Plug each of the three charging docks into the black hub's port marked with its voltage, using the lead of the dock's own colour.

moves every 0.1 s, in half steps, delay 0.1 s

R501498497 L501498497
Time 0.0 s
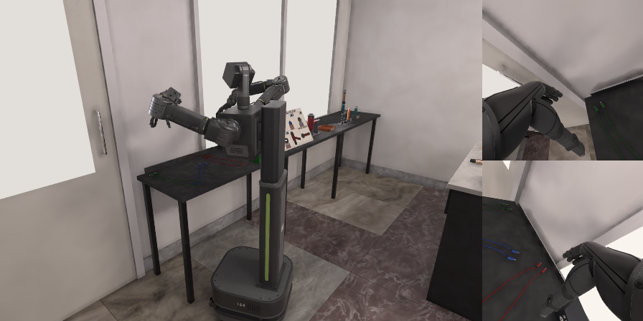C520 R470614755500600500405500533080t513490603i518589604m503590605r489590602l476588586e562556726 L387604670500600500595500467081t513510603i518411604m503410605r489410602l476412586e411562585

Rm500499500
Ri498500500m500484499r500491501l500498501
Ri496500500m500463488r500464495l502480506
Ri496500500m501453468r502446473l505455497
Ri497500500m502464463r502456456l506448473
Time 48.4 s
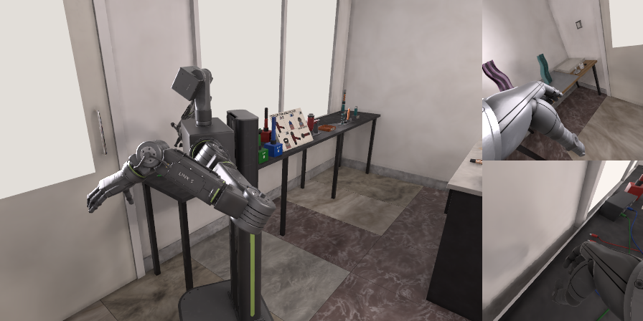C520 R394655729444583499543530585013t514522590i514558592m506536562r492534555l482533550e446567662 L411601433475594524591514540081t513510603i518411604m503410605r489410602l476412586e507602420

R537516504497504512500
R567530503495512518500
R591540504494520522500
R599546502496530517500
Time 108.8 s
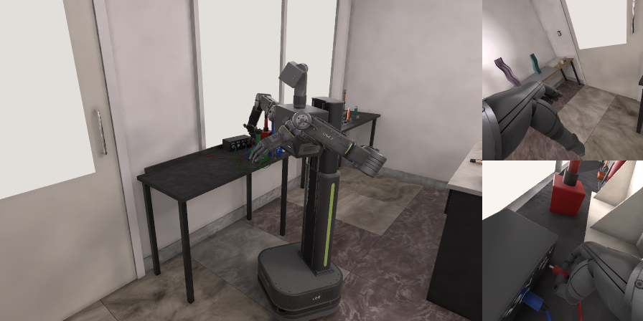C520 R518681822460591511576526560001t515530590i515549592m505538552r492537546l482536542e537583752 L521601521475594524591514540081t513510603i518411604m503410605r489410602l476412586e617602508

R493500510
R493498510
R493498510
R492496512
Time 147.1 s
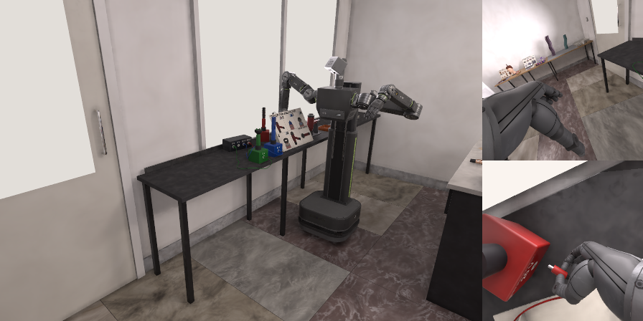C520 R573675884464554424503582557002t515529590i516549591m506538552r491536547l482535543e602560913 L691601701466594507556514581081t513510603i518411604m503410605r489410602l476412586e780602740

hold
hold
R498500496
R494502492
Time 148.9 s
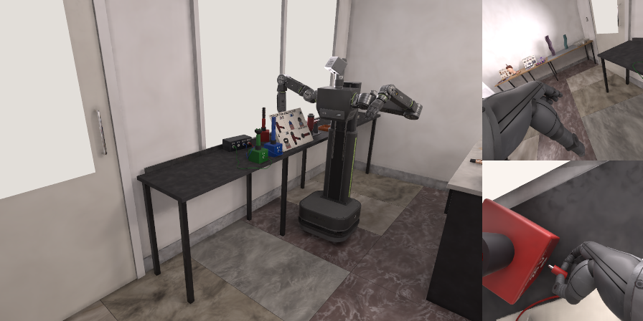C520 R568680878462554425502582557002t515529590i516549591m506538552r491536547l482535543e591565907 L691601701466594507556514581081t513510603i518411604m503410605r489410602l476412586e780602740

R490500502
R488500503
R487500501
R487500501
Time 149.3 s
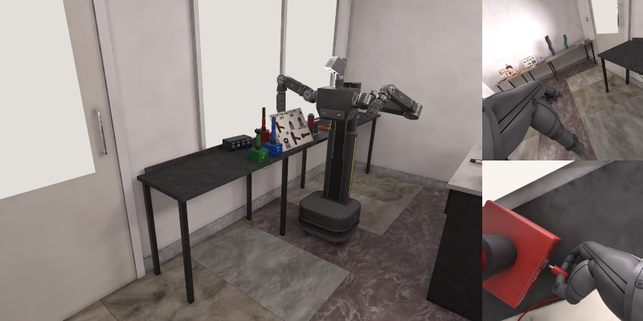C520 R566680879462554425502581558002t515529590i516549591m506538552r491536547l482535543e591565907 L691601701466594507556514581081t513510603i518411604m503410605r489410602l476412586e780602740

R487500501
R488498503
R486498504
R484498503
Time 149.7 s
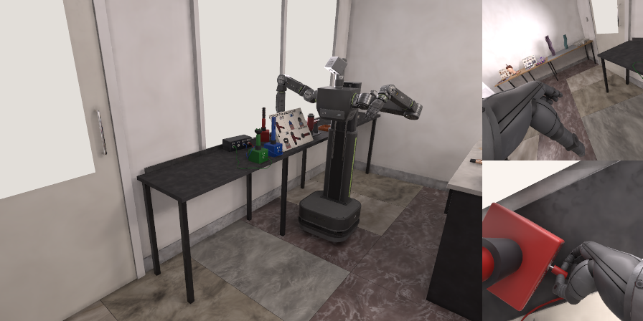C520 R565680879462554425502582558002t515529590i516549591m506538552r491536547l482535543e591565908 L691601701466594507556514581081t513510603i518411604m503410605r489410602l476412586e780602740

R482500504
R480500504
R479500503
R482498504
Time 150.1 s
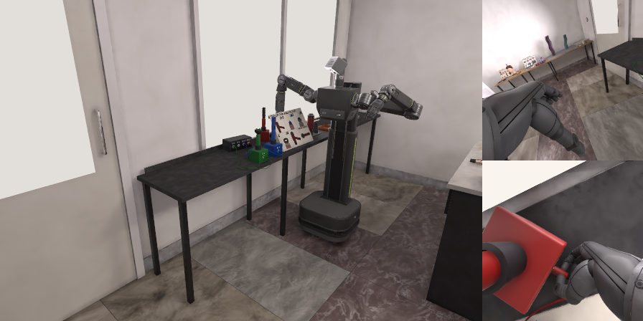C520 R563680879462554425503582558002t514529590i516549591m506538552r491536547l482535543e591565908 L691601701466594508556514581081t513510603i518411604m503410605r489410602l476412586e780602740

hold
hold
hold
hold
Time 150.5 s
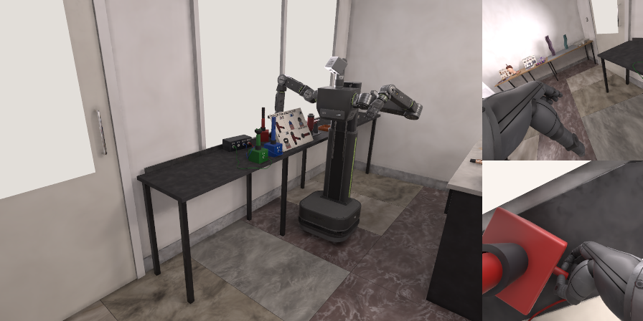C520 R562680880462554425503582558002t514529590i516549591m506538552r491536547l482535543e592565908 L691601701466594507556514581081t513510603i518411604m503410605r489410602l476412586e780602740

R498500501
R502500499t503513494i503485489
Rt501505498i501494497
Rt500499500i500501500
R502498499
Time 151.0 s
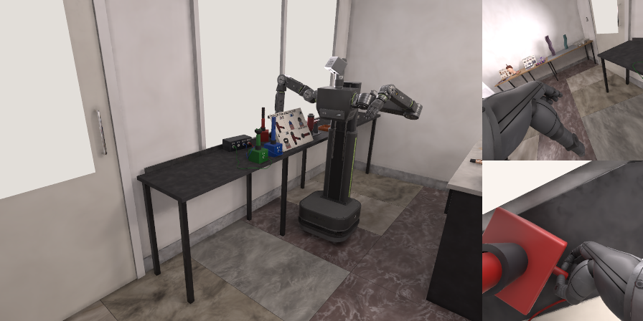C520 R562680880462554425502582558003t514528590i516550591m506538552r491536547l482535543e592565908 L691601701466594507556514581081t513510603i518411604m503410605r489410602l476412586e780602740

Rt500498500i500502500
Rt500497500i500503500
Rt499494501i499506500m500500502r500499501l500500501
Rt500495500i499507500m500499505r500499504l501498502
Ri499504500r500499503l500499504
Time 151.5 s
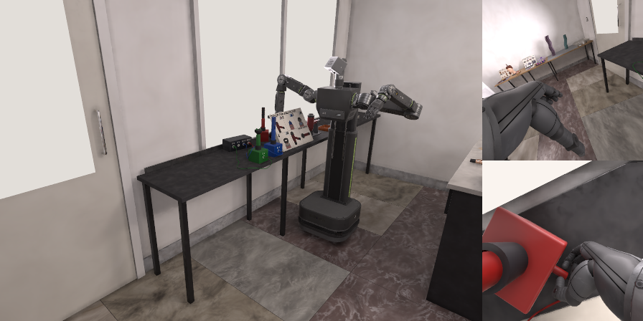C520 R562680879462554425502582558011t513523591i515556591m506538554r492535548l482534544e592565908 L691601701466594507556514581081t513510603i518411604m503410605r489410602l476412586e780602740

Rm500500505r500499506l500499503
Rm500500505
Rl500500501
Rm500499503r500500502l500500501
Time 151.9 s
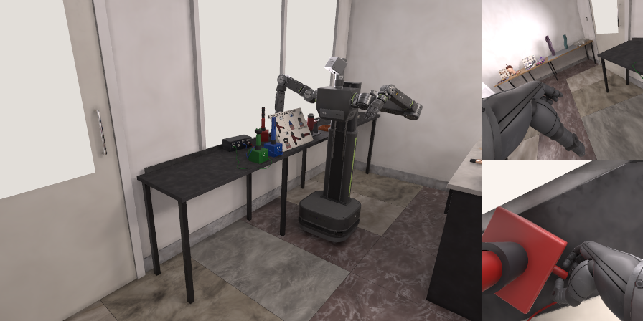C520 R562680879462554425502582558012t514522590i515557591m506537561r492534554l482533547e592565908 L691601701466594507556514581081t513510603i518411604m503410605r489410602l476412586e780602740

Rl500500501
Rl500500501
Rl500500501
Rl500500501
R502496505l501500501
R507490512l501500501
R515476524500498504500
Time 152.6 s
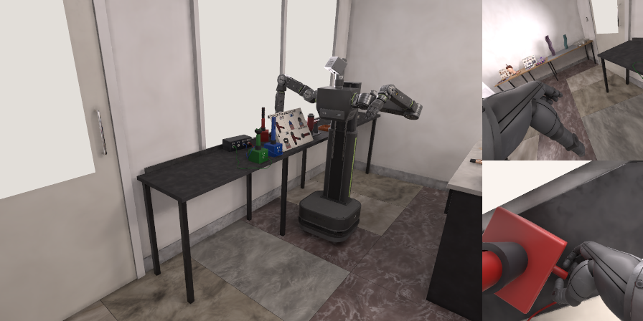C520 R562680880462554425502582558012t514522590i515557591m506536562r492534555l482533549e593565908 L691601701466594507556514581081t513510603i518411604m503410605r489410602l476412586e780602740

R523458538501496513500l500500501
R532444547501494522500
R538436547500492529500
R548432549502490525500
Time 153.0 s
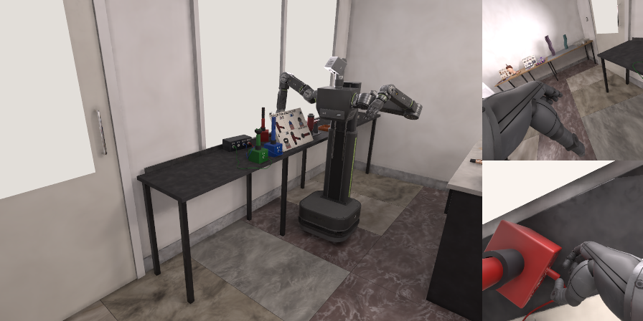C520 R566672886460552425495581558012t514522590i515557591m506536562r492534555l482533550e604559913 L691601701466594508556514581081t513510603i518411604m503410605r489410602l476412586e780602740

R561432558507492510500
R568430570509496496500e537416460
R570428579507502482500e467408414
R558432568503508477500e421426395
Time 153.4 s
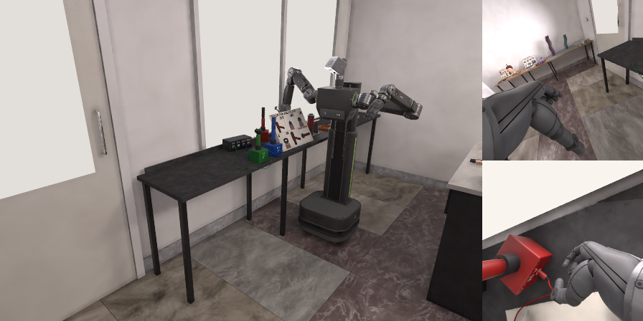C520 R576661897459552425488578561012t514522590i515557591m506536562r492534555l482533550e612546909 L691601701466594507556514581081t513510603i518411604m503410605r489410602l476412586e780602740

R542446551497510479500e415454406
R526464534496508486500e438480438
Re464494468
hold
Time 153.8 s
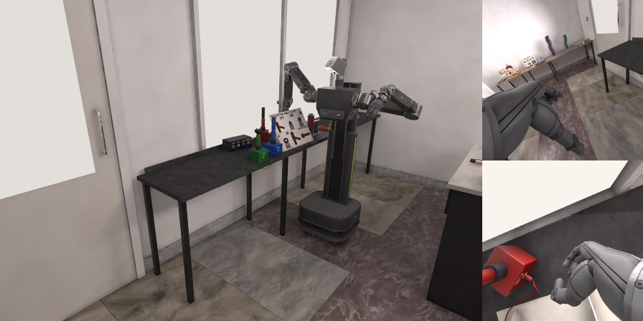C520 R583652905461556427499579561012t514522590i515557591m506536562r492534555l482533550e601540897 L691601701466594507556514581081t513510603i518411604m503410605r489410602l476412586e780602740

hold
hold
hold
hold
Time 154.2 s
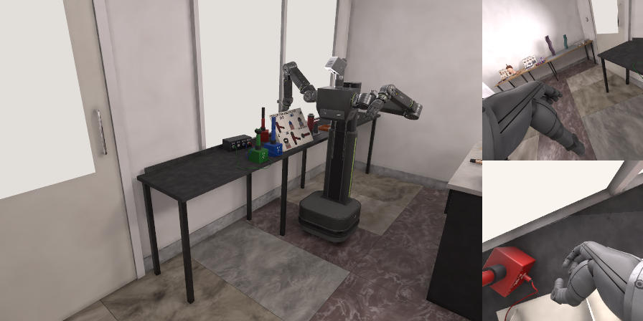C520 R583652906461556427499579561012t514522590i515557591m506536562r492534555l482533550e601540896 L691601701466594507556514581081t513510603i518411604m503410605r489410602l476412586e780602740

hold
hold
hold
hold
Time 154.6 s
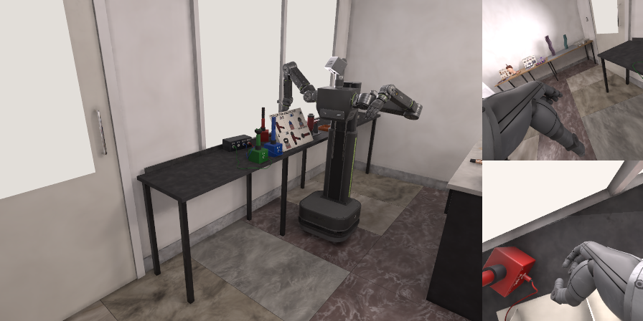C520 R583652906461556427499579561012t514522590i515557591m506536562r492534555l482533550e601540896 L691601701466594507556514581081t513510603i518411604m503410605r489410602l476412586e780602740

hold
hold
hold
hold
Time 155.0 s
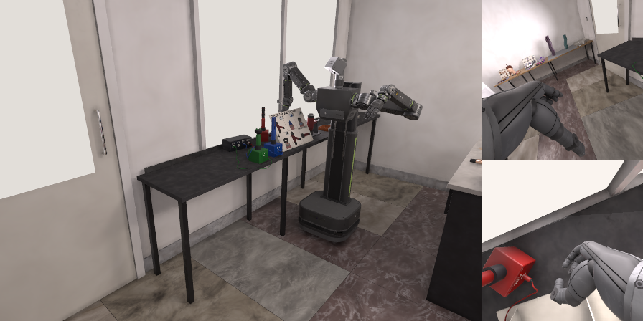C520 R583652906461556427499579561012t514522590i515557591m506536562r492534555l482533550e601540896 L691601701466594507556514581081t513510603i518411604m503410605r489410602l476412586e780602740

done
